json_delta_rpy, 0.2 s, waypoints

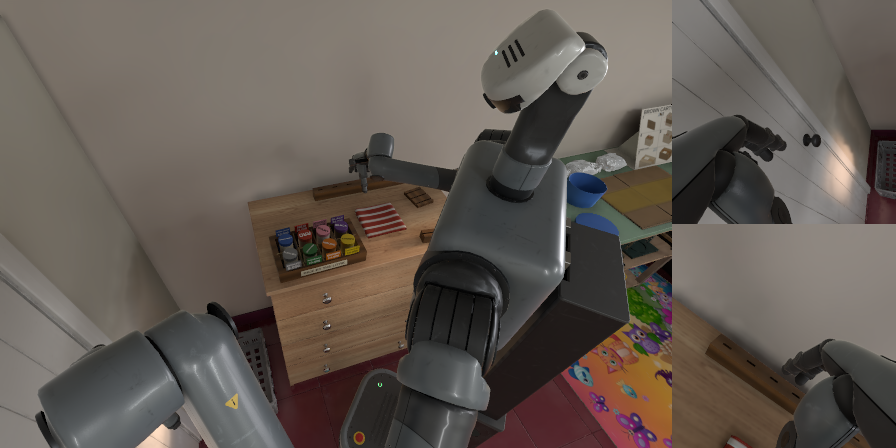R 450 -417 176, 0 1 -100, 68 -73 -1, 96, tips 17 -13 122, 29 106 124, 6 107 125, -13 40 67. L 397 457 457, 0 0 -100, -100 0 0, 96, tips 17 13 122, 29 -106 123, 6 -107 125, -18 -107 121. Base. Camera 116 473 920, 30 -63 -72, -89 -45 2

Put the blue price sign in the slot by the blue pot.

{"right": {"position": {"x": -4.0, "y": -7.3, "z": -0.8}, "rotation": {"roll": -0.1, "pitch": 0.1, "yaw": 0.0}, "thumb": {"thumb_x": 0.4, "thumb_y": 0.8, "thumb_z": 0.0}, "index": {"index_x": -0.4, "index_y": 0.0, "index_z": 0.2}, "middle": {"middle_x": 0.0, "middle_y": -0.1, "middle_z": -0.1}, "ring": {"ring_x": -0.1, "ring_y": 0.1, "ring_z": 0.0}}, "left": {"position": {"x": 0.8, "y": -0.1, "z": 0.0}}}
